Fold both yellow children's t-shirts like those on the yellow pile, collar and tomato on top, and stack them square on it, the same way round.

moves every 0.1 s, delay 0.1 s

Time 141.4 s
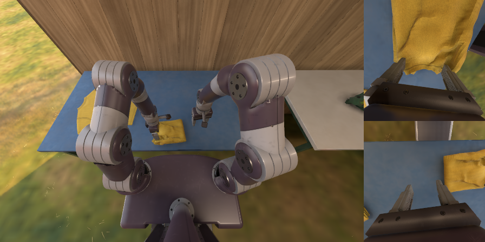C561 R527654334500600500402500482059e539541294 L461678331500600500510500400093e460554310 E500560

hold
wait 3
L500501499
L500503499
L500505499
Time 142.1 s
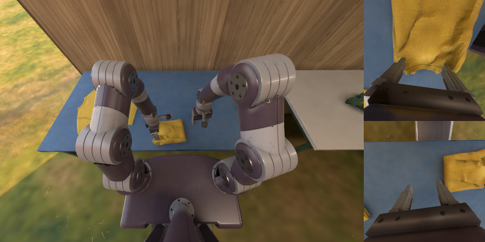C561 R527654334500600500402500482059e539541294 L461678331500600500510500400093e460555311 E500560

L500505499
L500505499
L500505499
L500505499
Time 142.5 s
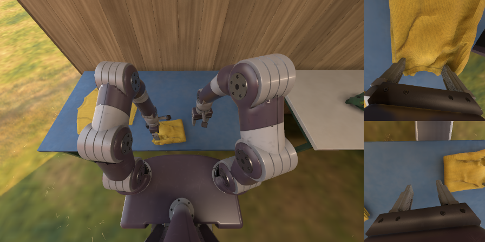C561 R527654334500600500402500482059e539541294 L461681331500600500510500400093e460557312 E500560

L500505499
L500505499
L500505499
L500505499
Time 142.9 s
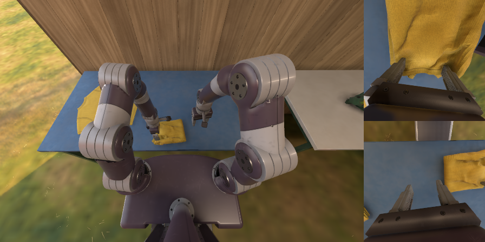C561 R527654334500600500402500482059e539541294 L461684331500600500510500400093e460559314 E500560

L500505500
hold
L500502499
L500500499
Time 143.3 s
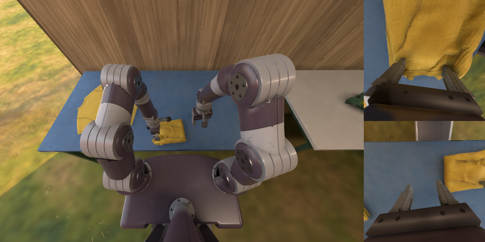C561 R527654334500600500402500482059e539541295 L461685331500600500509500400093e460560315 E500560

hold
hold
hold
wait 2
L500490499
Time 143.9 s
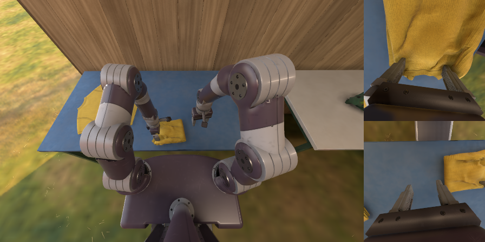C561 R527654334500600500402500482059e539541294 L461684331500600500510500400093e460560315 E500560

L501480499500501500500
L502475499
L503474499
L505477499
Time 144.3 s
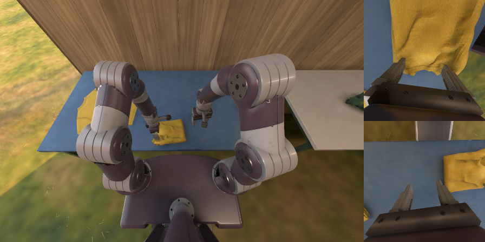C561 R527654334500600500402500482059e539541294 L462676331500600501509501400093e460552308 E500560

L508483500
L515489501
L524492503
L533494505500499500500
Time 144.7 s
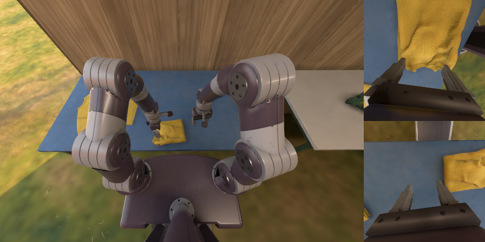C561 R527654334500600500402500482059e539541294 L468669332500600500509500400093e464549304 E500560

L539496505
L540498505500499499500
L540499505500499499500
L540501504500499499500
